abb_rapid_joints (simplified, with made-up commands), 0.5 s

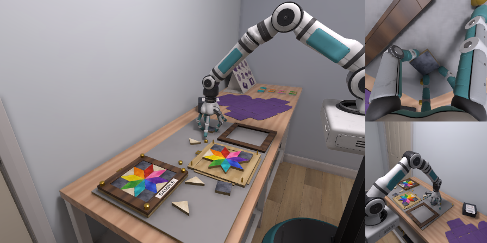R joints 5 48 89 0 43 4, 653 -48 28, 0 0 -100, 99 -15 0, 61, tips 0 -37 147, 109 -35 132, 23 31 147, -23 32 146, -111 -36 130. Torso joints 693. Base. Camera 296 937 520, 43 -81 -40, -89 -46 -3
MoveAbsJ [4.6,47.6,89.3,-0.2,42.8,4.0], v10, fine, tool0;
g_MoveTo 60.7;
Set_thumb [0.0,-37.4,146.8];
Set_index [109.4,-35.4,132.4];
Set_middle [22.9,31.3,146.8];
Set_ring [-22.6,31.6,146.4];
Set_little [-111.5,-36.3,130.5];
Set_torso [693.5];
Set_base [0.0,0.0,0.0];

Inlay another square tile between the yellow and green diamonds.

MoveAbsJ [4.6,47.8,89.3,-0.2,42.5,4.0], v10, fine, tool0;
g_MoveTo 52.3;
Set_thumb [0.0,-32.6,146.3];
Set_index [108.7,-35.4,132.5];
Set_middle [21.0,27.9,145.8];
Set_ring [-20.7,28.4,146.4];
Set_little [-108.6,-35.7,132.2];
Set_base [-0.1,0.0,0.0];
